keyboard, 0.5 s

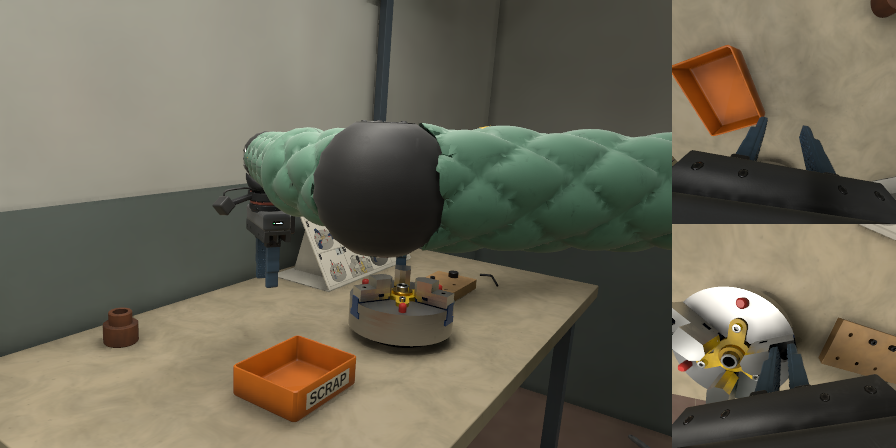R 155 325 1157, 0 100 0, 10 0 100, 11. L -108 299 942, 0 100 0, -41 0 91, 46. Base. Camera 451, 1 21 98, 100 -5 0

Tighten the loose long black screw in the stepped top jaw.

R> d1 w2 e40 x11
